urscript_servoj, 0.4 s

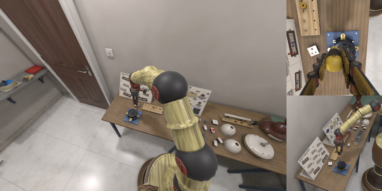R joints -28 22 22 83 0 53 -49, 581 298 238, -1 0 -100, -97 22 1, 31. Torso joints 271. Base. Camera 56 201 958, 64 4 -77, 7 -100 0
servoj([-0.4918, 0.3852, 0.3917, 1.4535, 0.0066, 0.9179, -0.8571])
rq_move(196)
set_torso([0.271])
set_base([0.000, 0.000, 0.0000])

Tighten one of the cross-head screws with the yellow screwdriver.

servoj([-0.4954, 0.3821, 0.3963, 1.4518, 0.0007, 0.9111, -1.7652])
rq_move(213)
set_base([0.000, 0.000, 0.0003])
